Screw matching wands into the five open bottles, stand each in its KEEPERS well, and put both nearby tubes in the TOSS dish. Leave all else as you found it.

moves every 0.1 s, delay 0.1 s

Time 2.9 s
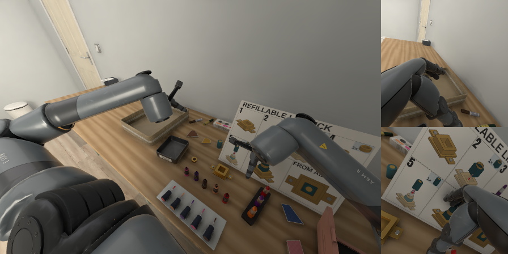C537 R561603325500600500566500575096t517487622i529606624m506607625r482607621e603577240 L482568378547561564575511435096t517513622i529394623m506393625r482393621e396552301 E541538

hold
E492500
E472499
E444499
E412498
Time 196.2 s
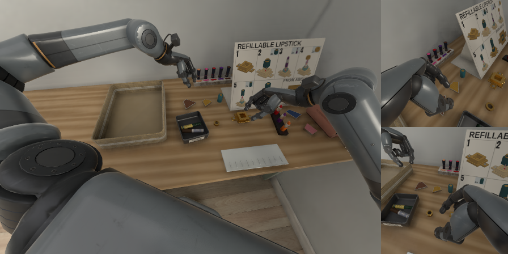C554 R555585328445582484491513599017t517523624i526569625m506544575r487541566e616584236 L500579363539588474462489408011t517473623i525435625m506457575r487460566e397536306 E522554

hold
hold
hold
hold
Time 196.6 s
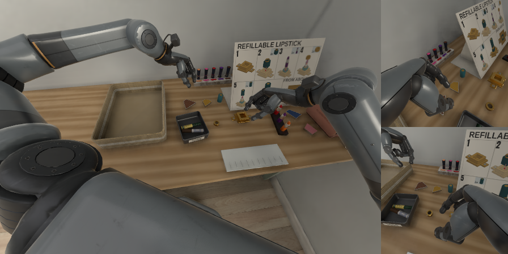C554 R555585328445582484491513599017t517523624i526569625m506544575r487541566e616584236 L500579363539588474462489408011t517473623i525435625m506457575r487460566e397536305 E522554

hold
hold
hold
hold
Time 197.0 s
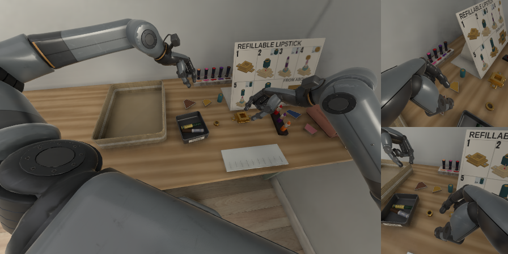C554 R555585328445582484491513599017t517523624i526569625m506544575r487541566e616584236 L500579363539588474462489408011t517473623i525435625m506457575r487460566e397536305 E522554

done
